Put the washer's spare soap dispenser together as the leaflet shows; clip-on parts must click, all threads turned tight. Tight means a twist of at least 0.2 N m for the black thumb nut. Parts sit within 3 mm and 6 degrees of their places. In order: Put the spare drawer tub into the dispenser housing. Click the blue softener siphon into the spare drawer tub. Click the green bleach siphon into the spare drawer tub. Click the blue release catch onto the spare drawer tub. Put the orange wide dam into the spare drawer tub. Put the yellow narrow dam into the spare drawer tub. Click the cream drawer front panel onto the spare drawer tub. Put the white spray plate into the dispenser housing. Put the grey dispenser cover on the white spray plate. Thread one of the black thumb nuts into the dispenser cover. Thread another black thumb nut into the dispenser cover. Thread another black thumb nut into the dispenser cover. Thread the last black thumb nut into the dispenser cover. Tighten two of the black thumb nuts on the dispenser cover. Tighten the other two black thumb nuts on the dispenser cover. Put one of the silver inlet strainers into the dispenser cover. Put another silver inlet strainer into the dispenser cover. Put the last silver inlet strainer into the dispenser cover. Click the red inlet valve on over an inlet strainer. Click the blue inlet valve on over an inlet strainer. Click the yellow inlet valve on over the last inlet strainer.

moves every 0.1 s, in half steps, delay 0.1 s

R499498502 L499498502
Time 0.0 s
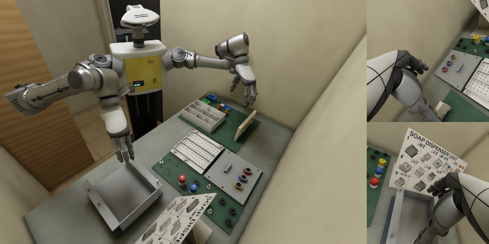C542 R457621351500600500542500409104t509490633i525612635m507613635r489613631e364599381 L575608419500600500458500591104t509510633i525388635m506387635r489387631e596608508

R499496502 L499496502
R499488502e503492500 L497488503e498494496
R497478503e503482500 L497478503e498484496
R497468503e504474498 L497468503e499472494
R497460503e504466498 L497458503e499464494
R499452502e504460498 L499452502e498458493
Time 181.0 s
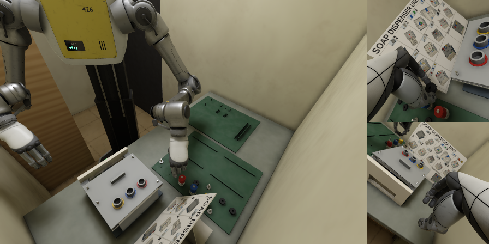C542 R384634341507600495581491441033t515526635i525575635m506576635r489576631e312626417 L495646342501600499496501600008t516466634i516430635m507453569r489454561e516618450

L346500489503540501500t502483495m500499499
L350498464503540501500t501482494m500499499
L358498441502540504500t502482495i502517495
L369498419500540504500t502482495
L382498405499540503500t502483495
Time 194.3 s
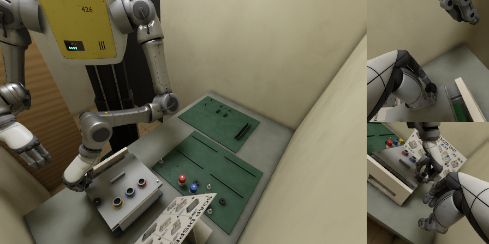C542 R383634341507600495581491441033t515526635i525575635m506576635r489576631e312626418 L422649325501600501556499583009t516467634i516431636m507451568r489454560e490619411

L504508503
L501508502
L499510503
L499512503
L501512502499500498500
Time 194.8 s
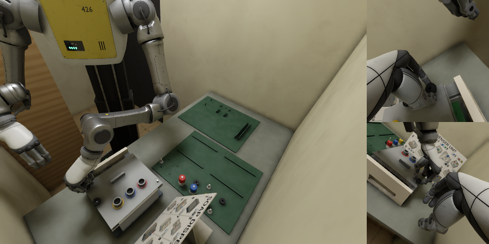C542 R383634341507600495581491441033t515526635i525575635m506576635r489576631e312626418 L423652325501600501556499583009t516467634i516431636m507451568r489454560e490619412

L501508502
L501504502
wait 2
Lt501491498i501508498
Lt500499500i500500501
Lt500501500i500499500
L502498504
L502486504i500500499
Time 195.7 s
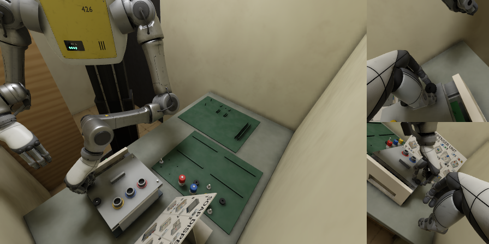C542 R383634341507600495581491441033t515526635i525575635m506576635r489576631e312626417 L423653325501600501556499583012t515469635i516430636m507451568r489454560e489620413

L505472504t500501500i500499500
L515454510500498500500t499505500i500496500m500500501
L532444521500492500500i500494500m500500502r500502505
L565460539500484500500i500496500m500502507r500501506
L596484554500476500500m499502508r500501506
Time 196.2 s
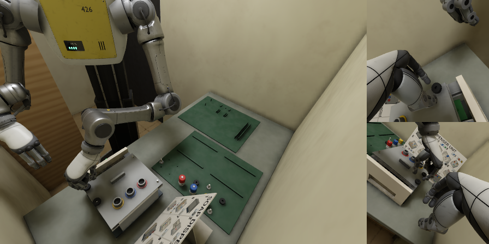C542 R383634341507600495581491441033t515526635i525575635m506576635r489576631e312626418 L427644328501600500553499585019t515473634i516424636m507451569r489455563e495619416

L621496561501472502500m499501508r500501506
L635498558501470502500m500500505
L642500550502468499500r500501503
L643502540502468499500m500499502
L646502529502468499500
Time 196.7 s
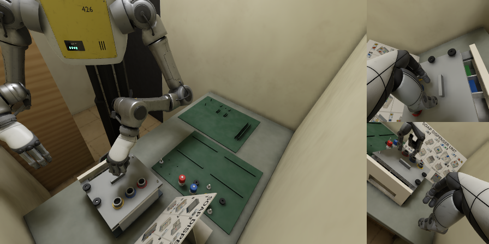C542 R384634341507600495581491441033t515526635i525575635m506576635r489576631e312626418 L460643341500600500529500596019t514474634i516424636m507453579r489457571e511620439

L648502519501468497500
L646498508499468498500
L647500501499468498500
L646502492499468498500
L646506483499468498500
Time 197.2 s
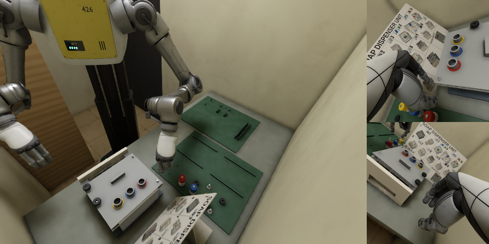C542 R384634341507600495581491441033t515526635i525575635m506576635r489576631e312626417 L499643344500600500500500600020t514474634i516424636m507453580r489457571e523613452

L643528474499474498500
L641552466499480498500
L640578459499488498500
L637596454499494498500
L620598457
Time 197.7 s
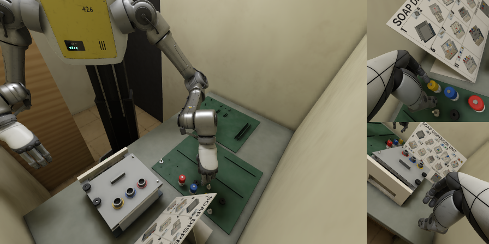C542 R384634341507600495581491441033t515526635i525575635m506576635r489576631e312626417 L537656335499600501482499598020t514474634i516424636m507453580r489457571e528608446

L598586462498498496500
L563558474
L530530488
L510508497
L500500500
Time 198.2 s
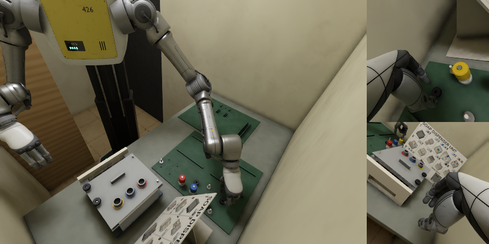C542 R384634341507600495581491441033t515526635i525575635m506576635r489576631e312626418 L556673328499600501481499598020t514474634i516424636m507453580r489457571e527606435

hold
hold
hold
hold
L496498500
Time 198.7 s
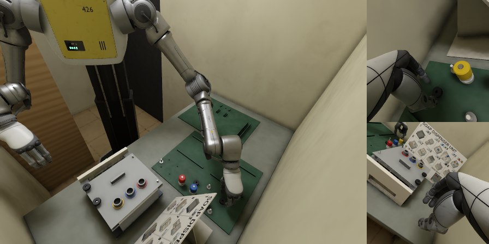C542 R384634341507600495581491441033t515526635i525575635m506576635r489576631e312626418 L557673327500600500481500598020t514474634i516424636m507453580r489457571e527606435

L494498501
hold
hold
hold
L498502501
L499510503
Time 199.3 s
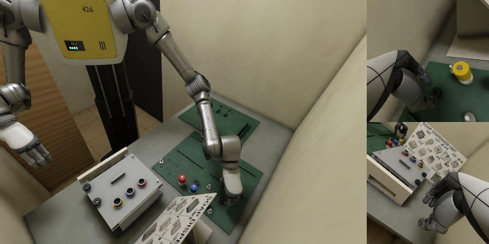C542 R384634341507600495581491441033t515526635i525575635m506576635r489576631e312626418 L556674327500600500481500598020t514474634i516424636m507453580r489457571e527607434

L499524503
L498534501
L498530501
L498516501
hold
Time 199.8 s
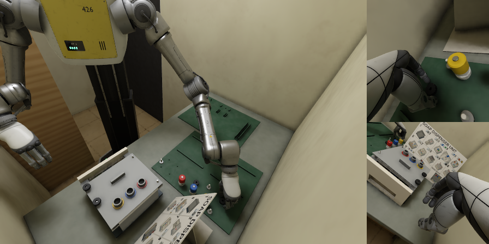C542 R384634341507600495581491441033t515526635i525575635m506576635r489576631e312626418 L556681327500600500481500598020t514474634i516424636m507453580r489457571e525608432

L496500502
hold
Li500501500
Lt500497500i500504500
L498500501500502500500t501494500i500507500
Li500507500
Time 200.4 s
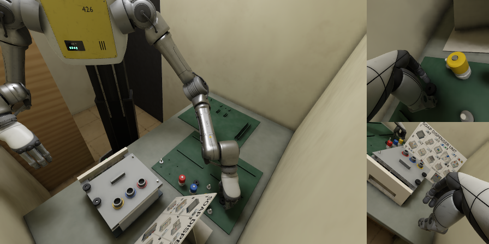C542 R384634341507600495581491441033t515526635i525575635m506576635r489576631e312626418 L556681327500600500481500598018t515472634i516425636m507453580r489457571e525608432

Lt501495500i501509499
Lt501496500i501510499
Lt501495500i501507499
L498500505t500494498i501509497m500500499
L498492505t501488496i502515495m500500496r500500497
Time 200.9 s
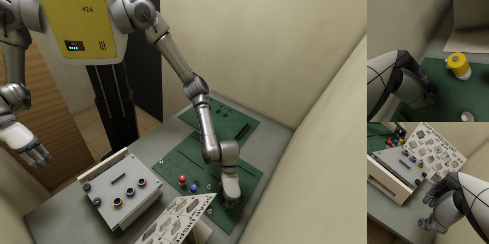C542 R384634341507600495581491441033t515526635i525575635m506576635r489576631e312626418 L556681327500600499482501598010t516467635i516429637m507453580r489457571e525608432

L496476505t501482494i503520493
L490442503t502481494i503517495m500500497r500500497
L477412504t502482494m500500497r500500497
L445392508500502500500t502482494m500500497r500500497
L412388510500506500500t501483495i502518494m500500497r500499497
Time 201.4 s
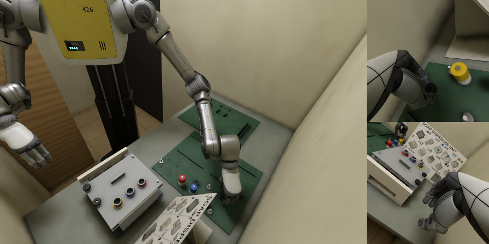C542 R384634341507600495581491441033t515526635i525575635m506576635r489576631e312626418 L553668328500600500482500598009t516466634i517431636m507452575r489457566e528607439

L383396512502518499500t501484495m500500497r500499497
L365412513503532501500t502484495i503519494m500500497r500499497
L356444513504546503500t501483495m500500497r500499497
L356472513502556504500t501483495m500500497
L357490515502560504500t502483495i503518494m500499497r500499498
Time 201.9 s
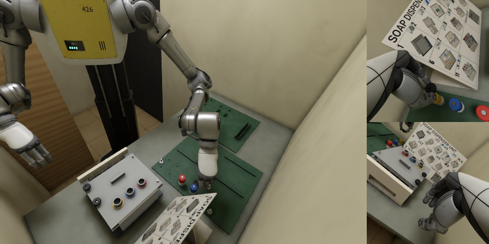C542 R384634341507600495581491441033t515526635i525575635m506576635r489576631e312626417 L521646331501600500508500600009t516467634i517431636m507452570r489455561e530605442

L362496514501562502500t502483495r500498499
L377500513501554502500t502483494
L397502511502544504500t501483495
L430510509502530504500t502483495
L462516505501516502500t502483495
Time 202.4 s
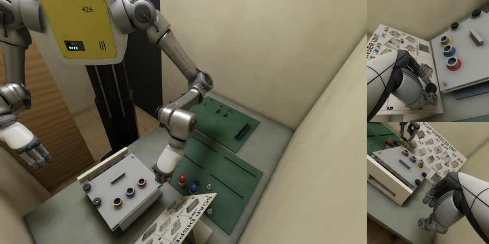C542 R384634341507600495581491441033t515526635i525575635m506576635r489576631e312626417 L490647333501600500552499585010t516467634i517431636m507451567r489453560e530604436

L485512501t502483495
Lt502483495
Lt502482495
L499498503500502500500t502482495
Lt502482494
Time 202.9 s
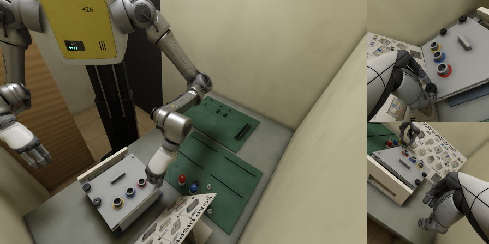C542 R384634341507600495581491441033t515526635i525575635m506576635r489576631e312626418 L487649334501600501556499583010t516467634i517431636m507451567r489453560e529605436

Lt502483494
L498498501
hold
hold
L501502502501500502500
L501506502
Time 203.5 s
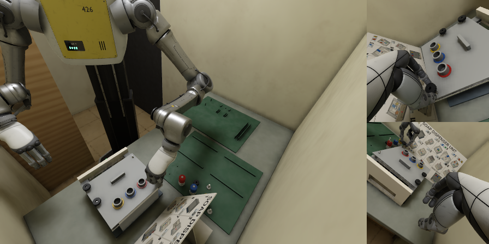C542 R384634341507600495581491441033t515526635i525575635m506576635r489576631e312626418 L487649334501600501556499583010t516467634i517431636m507451567r489453560e529605436

L501508502
L499510503
L499512503
L499510503
L499510503
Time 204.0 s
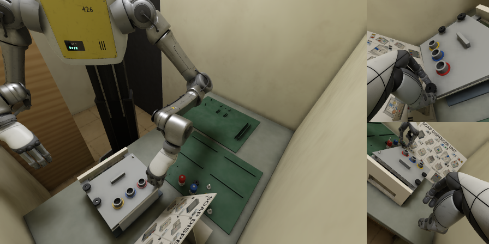C542 R384634341507600495581491441033t515526635i525575635m506576635r489576631e312626418 L487652334500600501556499583010t516467634i517431636m507451567r489453560e529605436

hold
L498502501
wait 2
Lt502487497i501513497
Lt501496499i501504499
Lt500501500i501500500
L501498502i500499500
L501486502
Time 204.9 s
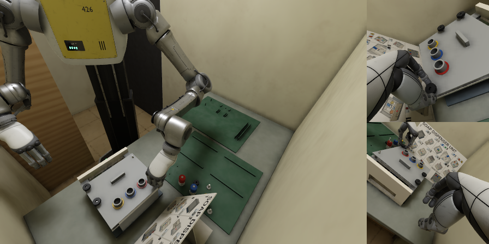C542 R384634341507600495581491441033t515526635i525575635m506576635r489576631e312626417 L487653334500600501556499583012t515469634i517431636m507451567r489453560e528606436

L499474503500498500500t500501500i500499500
L499464503500490500500t499503500i500498500
L505462504499480498500t499505500i500494499m500501504r500502503
L522476511499458498500m500502507r500503507
L545492519500438500500m500502508r500503507
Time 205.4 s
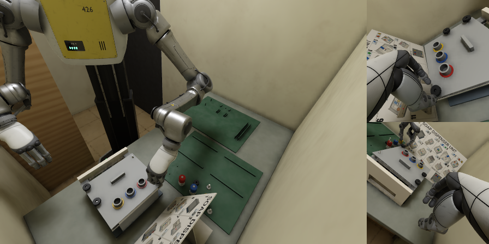C542 R384634341507600495581491441033t515526635i525575635m506576635r489576631e312626418 L488646334500600501547499588018t515473634i517426635m507452570r489454562e528607439

L579498532500426500500i499500500m500500507r500501506
L609502540499420498500m499500505r500500504
L625520545499418498500
L627540544499420498500m500500502r500500502
L608568539498432496500
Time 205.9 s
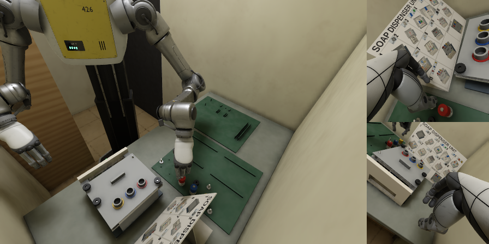C542 R384634341507600495581491441033t515526635i525575635m506576635r489576631e312626417 L514648343498600500479499598019t515474634i516424635m506454579r489456570e520615454

L581592531500448496500
L545598519500470496500
L518586508501488497500
L503560505501496497500
L499532503
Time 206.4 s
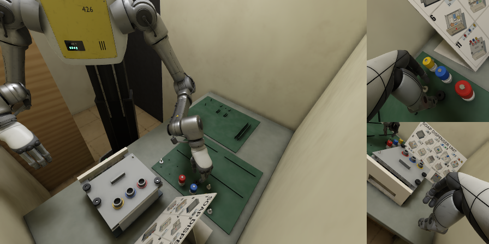C542 R384634341507600495581491441033t515526635i525575635m506576635r489576631e312626417 L529670348499600500449499586019t515474634i516424635m507453580r489456571e510622458

L499512503
hold
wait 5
L499498503
hold
hold
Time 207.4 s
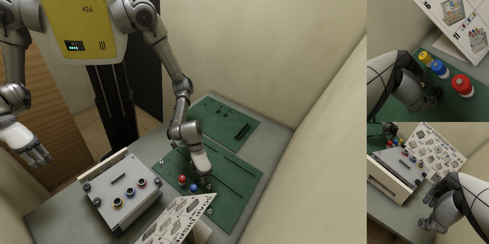C542 R384634341507600495581491441033t515526635i525575635m506576635r489576631e312626417 L529673348500600500449500586019t515474634i516424635m507453580r489456571e509622458

hold
L500504500
L499512498
L497526499
L498536501
L499530503
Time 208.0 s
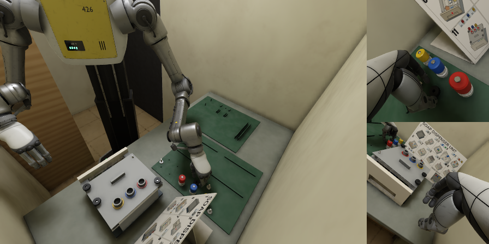C542 R384634341507600495581491441033t515526635i525575635m506576635r489576631e312626417 L529679348500600500449499586019t515474634i516424635m507453580r489456571e508623457

L499518503
hold
L498502501
hold
hold
Lt500499500
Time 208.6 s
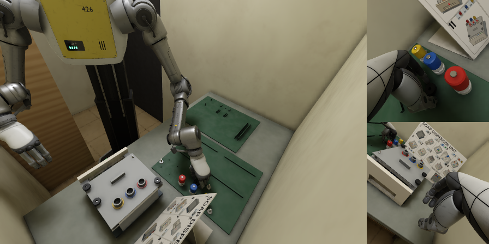C542 R384634341507600495581491441033t515526635i525575635m506576635r489576631e312626417 L529681348500600500448500586019t514474634i516425635m507453580r489456571e507624457

Lt500496500i500504500
hold
Lt500496500
Lt501496500i501505500
hold
Lt501496500i501505500
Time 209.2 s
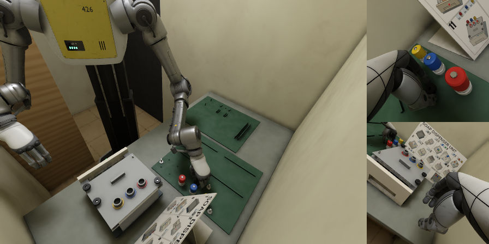C542 R384634341507600495581491441033t515526635i525575635m506576635r489576631e312626417 L529681347500600500448500586012t515468634i516426636m507453580r489456571e507624457

L497500504i500507499
L497492504t500497500i500507499
L496476505t500500499i500503499
L489438504t501492498i501507498m500500499r500500499
L476406506500502500500t501485496i502513497m500500497r500500497
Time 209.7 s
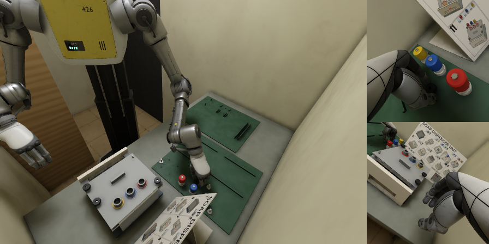C542 R384634341507600495581491441033t515526635i525575635m506576635r489576631e312626417 L528675348500600500448500586010t516468634i516430635m507453580r489456571e508623458

L443388513500504500500t502482494i503516495m500500496e515492506
L408382519500510500500t501483495r500500497e506496503
L378388524500528500500t501483495i502517495m500500497r500500497e510494501
L360402527503548501500t501484495i502517495m500500497r500500497
L353436528503568501500t501483495m500500497r500499497
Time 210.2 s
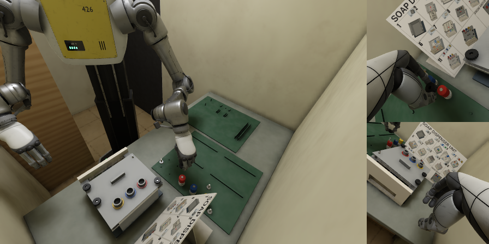C542 R383634341507600495581491441033t515526635i525575635m506576635r489576631e312626417 L503647353501600499466501594008t516466634i516430635m507453574r489456566e511621460

L355468527503580501500t502483495m500500497r500499497
L356488529504584503500t502483495m500500497r500499497
L356498529502584504500t501483495m500500497r500499497
L370510526502578504500t501483495m500499497
L391520521502566504500t501483495r500499498
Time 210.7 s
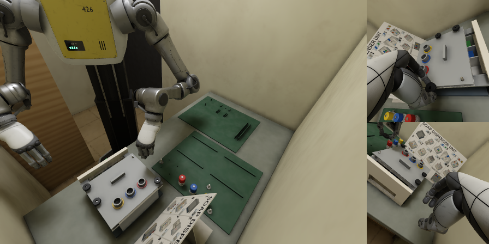C542 R384634341507600495581491441033t515526635i525575635m506576635r489576631e312626417 L467644360502600500537499593008t516466634i516430635m507453569r489454561e518617456

L426526515500544504500t501483495m500499498r500499499
L462524510500522504500t501483495
L485514506t502483495
L495504503501504502500t502483495
Lt502483495
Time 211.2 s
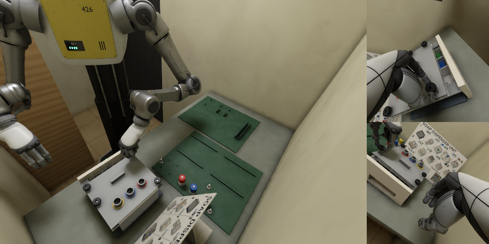C542 R384634341507600495581491441033t515526635i525575635m506576635r489576631e312626417 L456649362501600501556499583009t516466634i516430635m507452567r489453560e518617453

Lt502483495
Lt502483495
L502500504t502483495
L502504504t502483495
L502506504t502483495
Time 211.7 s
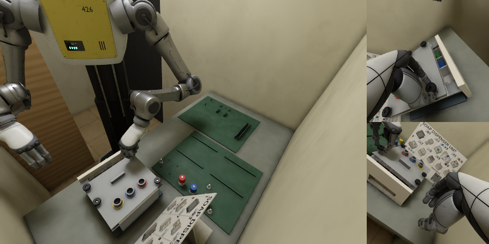C542 R384634341507600495581491441033t515526635i525575635m506576635r489576631e312626417 L457650362500600501556499583009t516466634i516430635m507452567r489453560e518617453

L499508503t502483495
L499512503t502483495
L498512501t502483494
L498510501t502483495
L499508503500500500500t502483495
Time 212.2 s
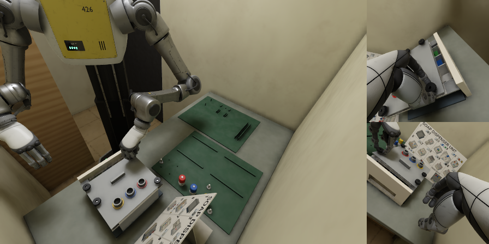C542 R383634341507600495581491441033t515526635i525575635m506576635r489576631e312626417 L457653362500600501556499583009t516466634i516430635m507452567r489453560e518617454

L501506502t501484495
L501502502t502483494
Lt502483494
Lt502483494
Lt501487496i502513496
Lt500496499i500504499
Lt500501500i500499500
hold
L501496502i500499500
L501476502t500501500
